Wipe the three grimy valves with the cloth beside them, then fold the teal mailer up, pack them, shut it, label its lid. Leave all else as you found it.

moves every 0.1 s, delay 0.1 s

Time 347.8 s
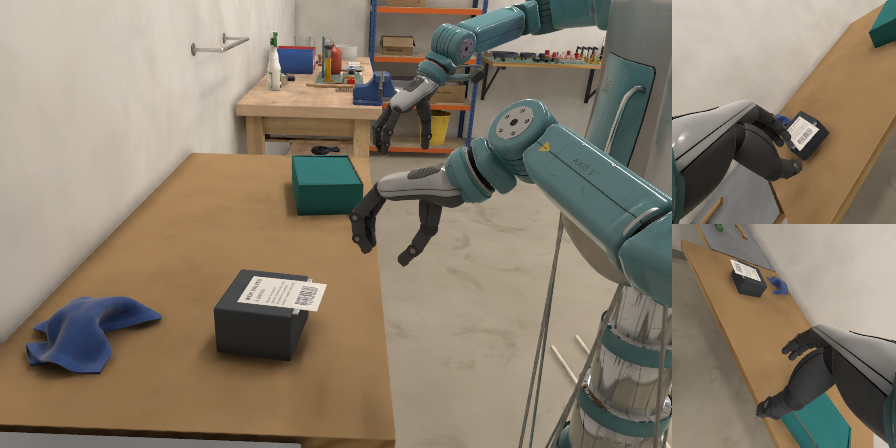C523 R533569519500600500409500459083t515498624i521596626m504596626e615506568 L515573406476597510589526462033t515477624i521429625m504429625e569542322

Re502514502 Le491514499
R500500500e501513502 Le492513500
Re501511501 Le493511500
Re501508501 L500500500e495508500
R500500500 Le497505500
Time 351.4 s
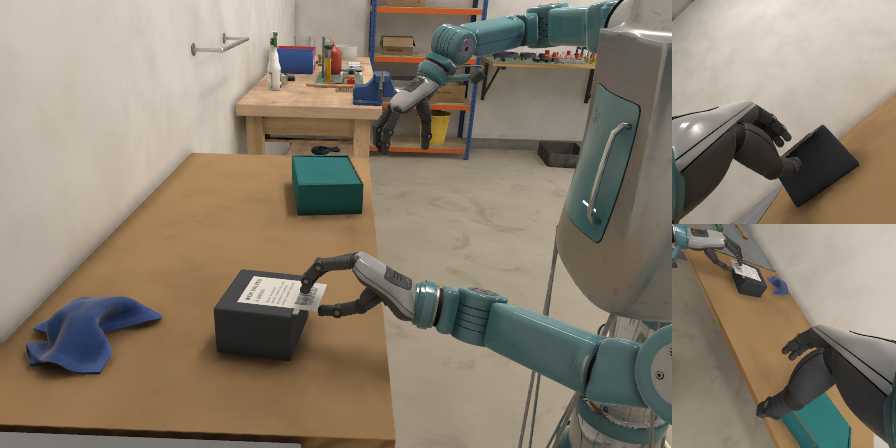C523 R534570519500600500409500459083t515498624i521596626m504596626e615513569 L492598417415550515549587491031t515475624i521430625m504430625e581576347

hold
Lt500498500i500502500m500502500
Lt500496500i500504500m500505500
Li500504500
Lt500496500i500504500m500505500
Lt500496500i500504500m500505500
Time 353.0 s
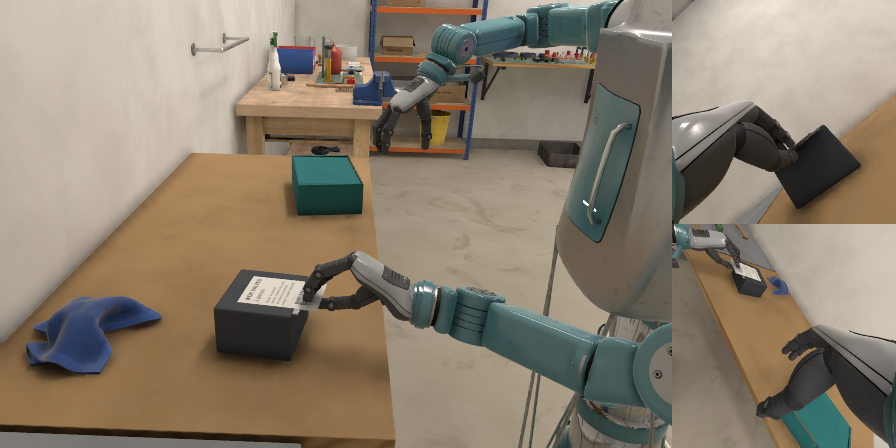C523 R534570519500600500409500459083t515498624i521596626m504596626e615513569 L492598417415550515549587491003t515462624i521445626m504444625e581576347

Lt500498499i500504499m500501500
L500499500t501495498i500509498m500503499
L501495500t501490496i499512496m500504498
L501492500t501488496i499512496
L502489500m500503499e498497494
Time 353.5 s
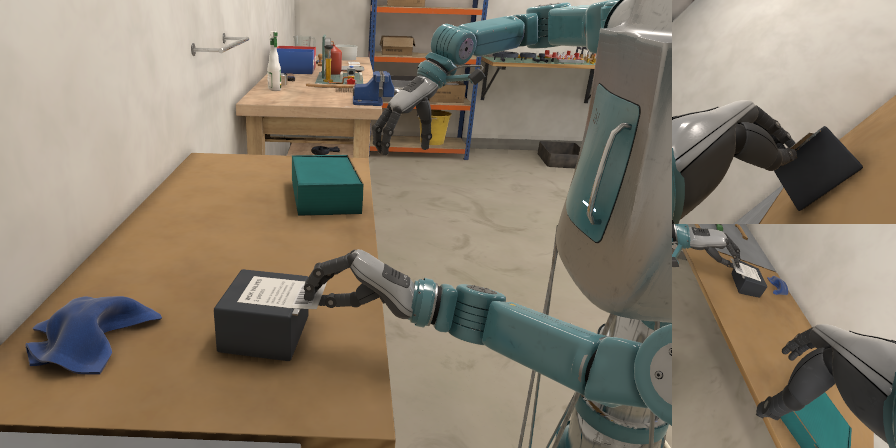C523 R533570519500600500409500459083t515498624i521596626m504596626e615513569 L492597417415550515549587491000t515459623i521447626m504446624e581576347

L503488500
L503487500
L502488500m501503499
L501488500
L501487500t501493497i499507497
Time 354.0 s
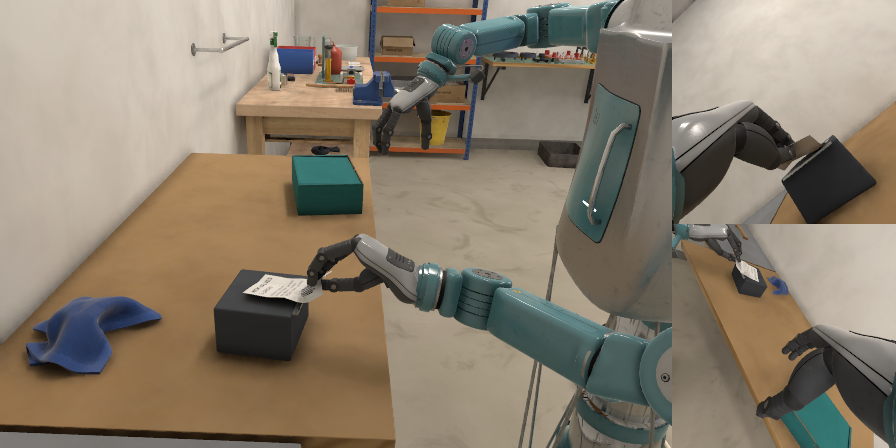C523 R534570519500600500409500459083t515498624i521596626m504596626e615513569 L493590417415550515549586491000t515459623i521449625m504446625e581575344

L502482500t501495498i499505498m500502499
L502476500
L502473499
L501473499
L502473500
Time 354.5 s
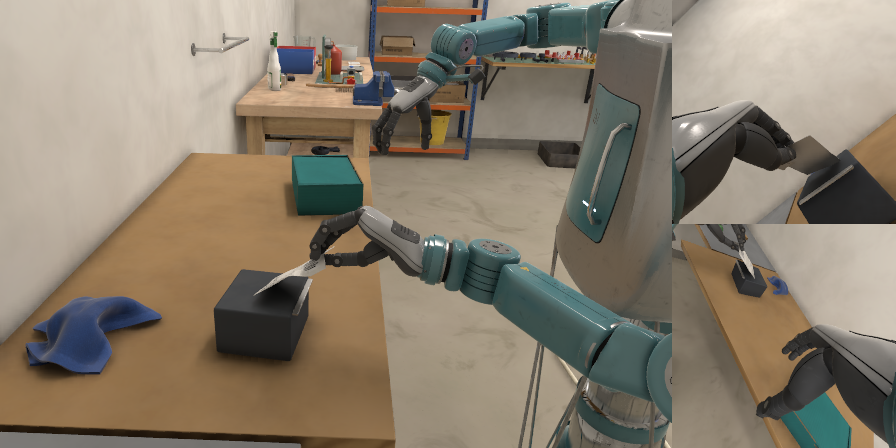C523 R534570519500600500409500459083t515498624i521596626m504596626e615513569 L494579417415550515550586491000t515459623i521449625m504446624e581573342

L502474500
L501484500
L500494500
Le497497497
hold
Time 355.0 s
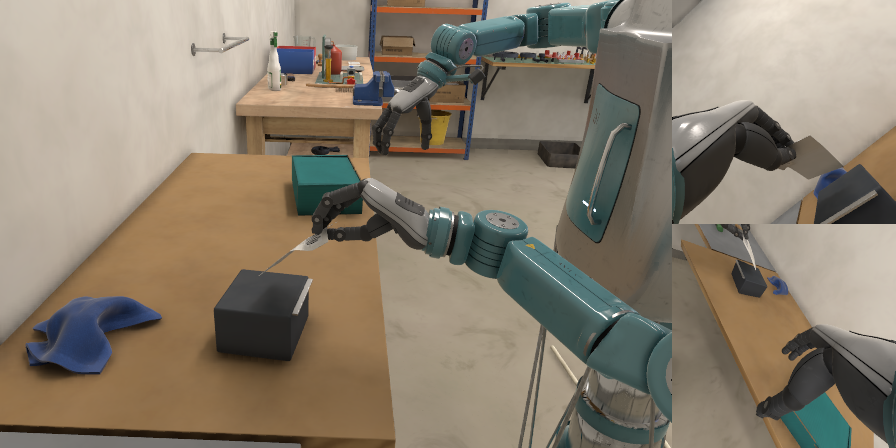C523 R534569519500600500409500459083t515498624i521596626m504596626e615513569 L494571417415550515549587491000t515459623i521449625m504446624e579572341

hold
hold
B500498500
B500494502
B500487504
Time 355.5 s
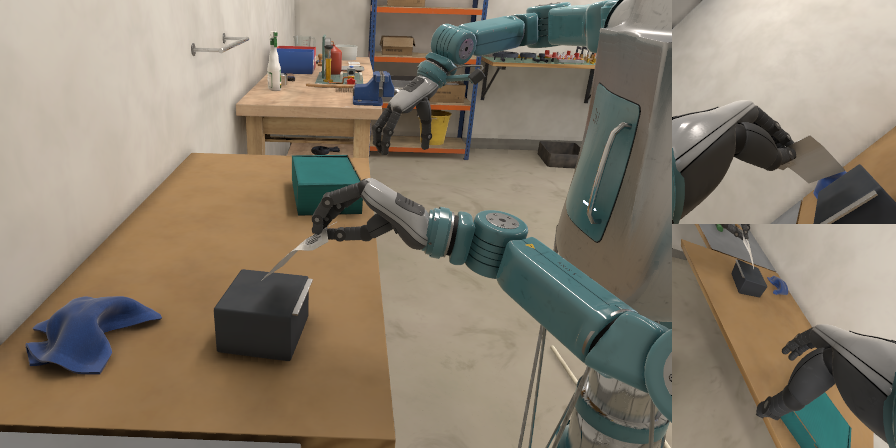C523 R534569520500600500409500458083t515498624i521596626m504596626e615513570 L495571418415550515549587492000t515459623i521449625m504446624e579572342

B500479506
B500472507
B500466509
Lt502494498m500502499 B501460510
B501455512
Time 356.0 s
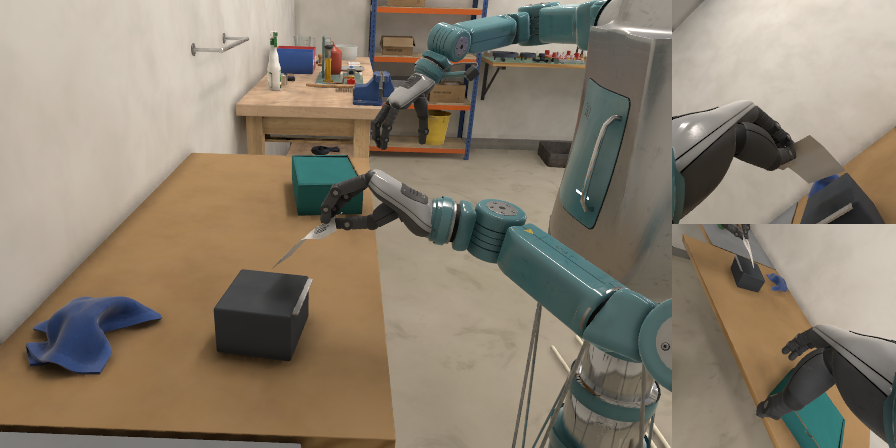C523 R534569532500600500410500456083t515498624i521596626m504596626e614513586 L498571429414550513550587493000t515459623i521449625m504446624e585572356

B501450514
B500445515
B500440516
B501437517
B502434518
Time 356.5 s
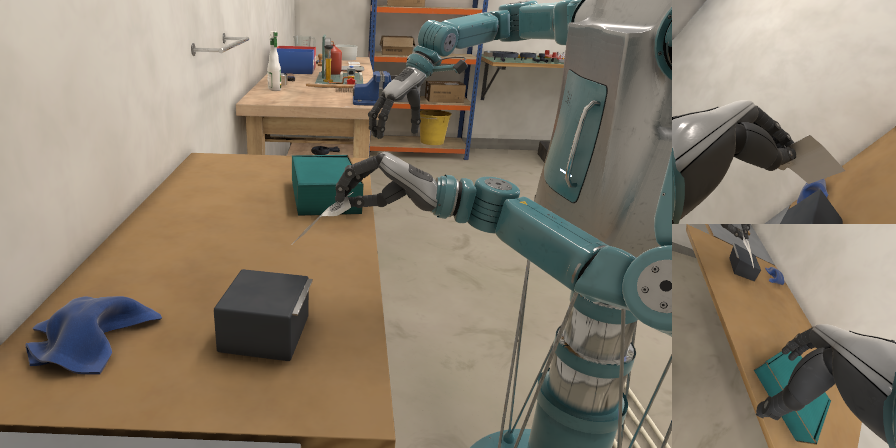C523 R533569558500600500413500450083t515498624i521596626m504596626e610513615 L503571453414550508550587496000t515459623i521449625m504446624e594572385

B501431518
B501430519
B501429519
B501428519
B501429519
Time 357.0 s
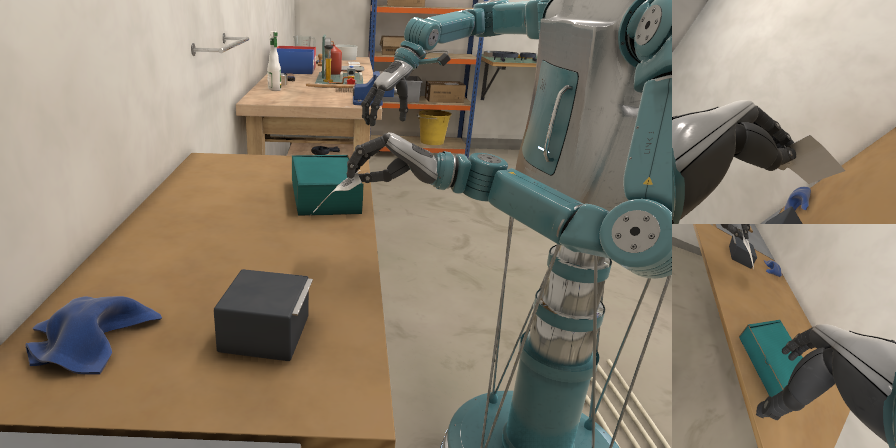C523 R530569589500600500417500444083t515498624i521596626m504596626e602513652 L507571482413550501550587499000t515459623i521449625m504446624e603572421

B502430519
B502432519
B501434518
B501437517
B501441516
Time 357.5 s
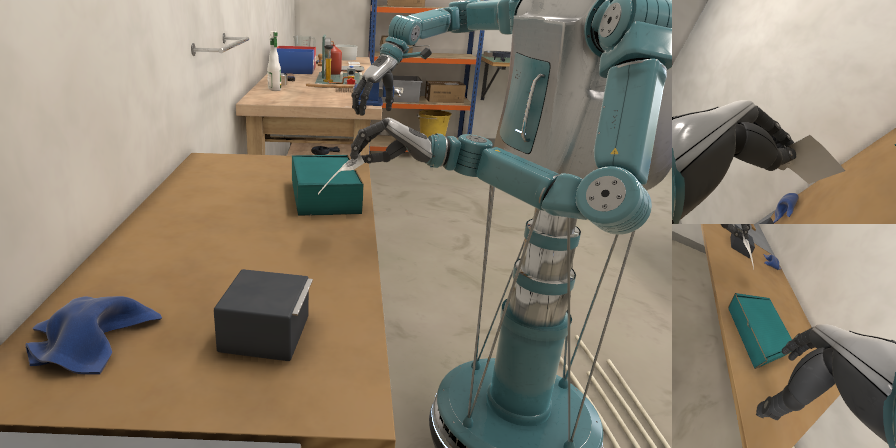C523 R524570622500600500421500438083t515498624i521596626m504596626e592513687 L510571514414550495550587503000t515459623i521449625m504446624e610572456

B500445515
B500450513
B501455512
B501461511
B500467509
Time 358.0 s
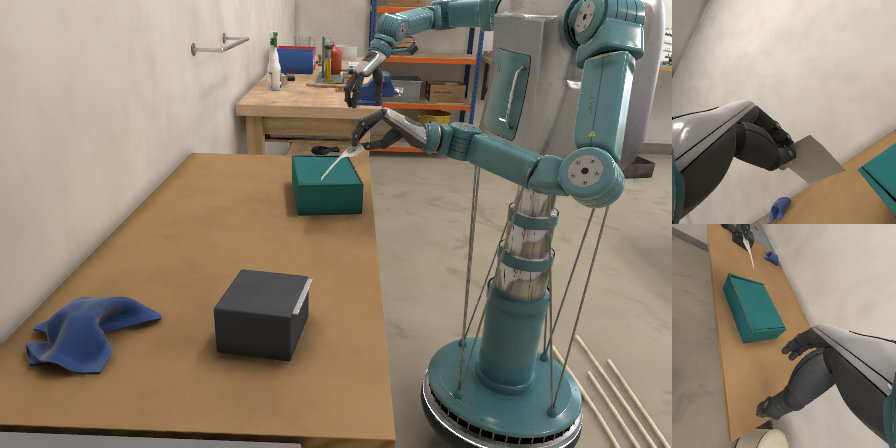C523 R519570642500600500424500434083t515498624i521596626m504596626e584513711 L510571533414550490550587506000t515459623i521449625m504446624e613572482

B500473507
L501500499 B500480505
B500487504
L500501499500501500500 B500494502
hold
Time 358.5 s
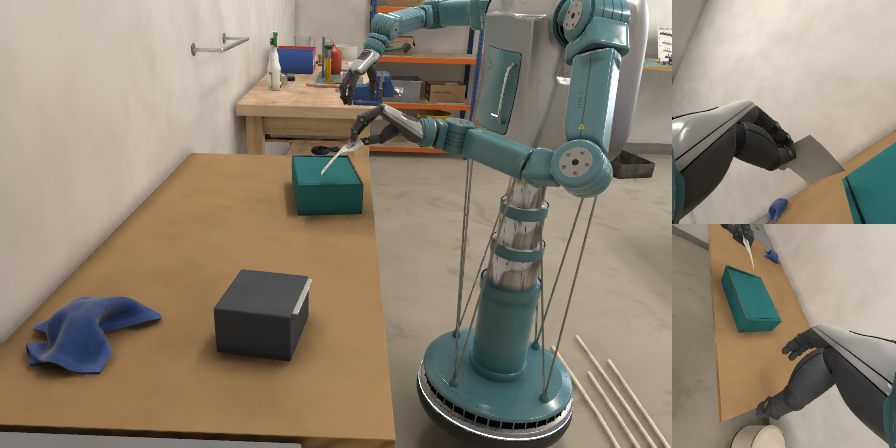C523 R517570648500600500425500433083t515498624i521596626m504596626e580513720 L510572539414550490550587506000t515459623i521449625m504446624e613572491

hold
hold
hold
hold
R500499500 L500499500
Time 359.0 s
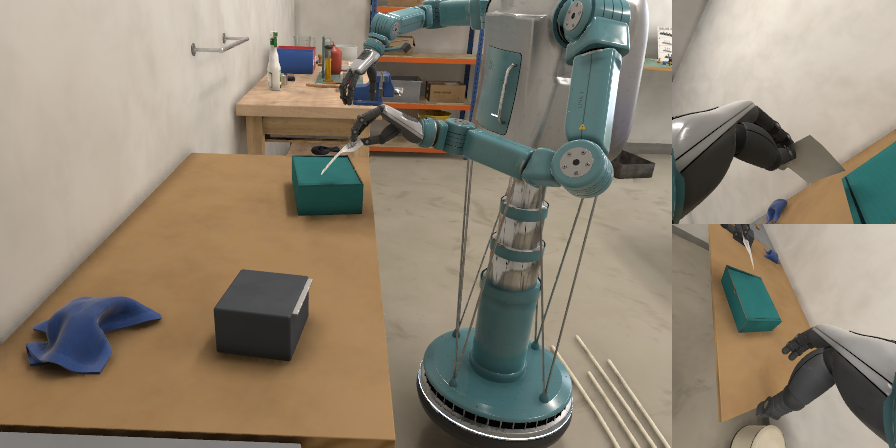C523 R517570648500600500425500433083t515498624i521596626m504596625e580513720 L510572539414550490550587506000t515459623i521449625m504446624e614572491

Re500504501 Le498505499
R500499500e500508501 L500499500e497510497
Re500512501 Lt503494498m500503498e496514496
Re500513501 Le495515496
Re500514501 Le494516497
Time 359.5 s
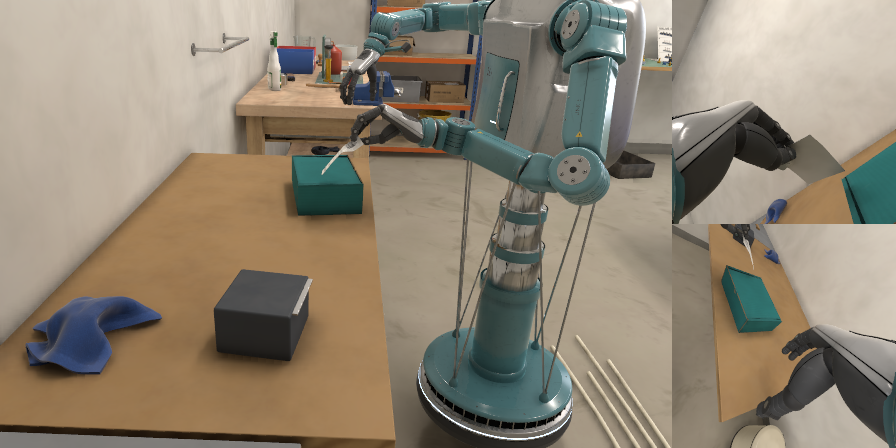C523 R517569648500600500425500433083t515498624i521596626m504596626e580517721 L510571539414550490550587506000t516459623i521449625m504447624e612577490

Re500514501 Le494516497
R500500500e499513501 L500500500e494514497
R500501500e499510500 Le495511498
Re499506500 L500501500
hold
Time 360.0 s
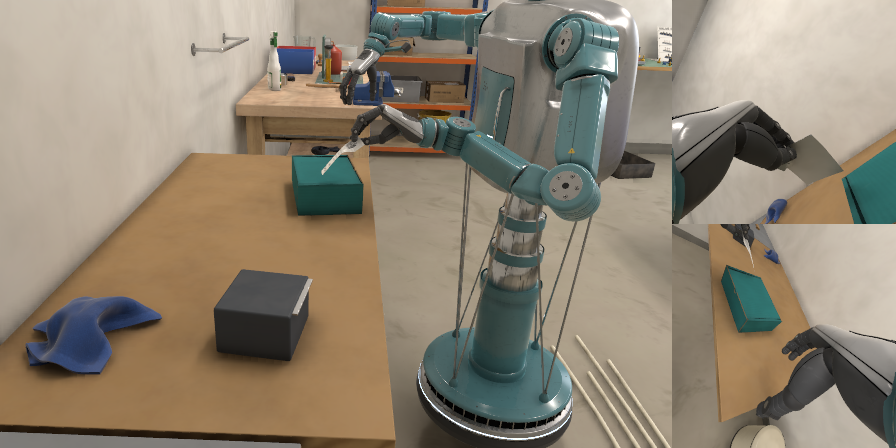C523 R517569648500600500425500433083t515498624i521596626m504596625e580523721 L510572539414550490550587506000t516459623i521449625m504447623e609583489

L500500500
hold
hold
Lt502494498m500501500
R499501499t500501500i500499500m500499500 L500500501
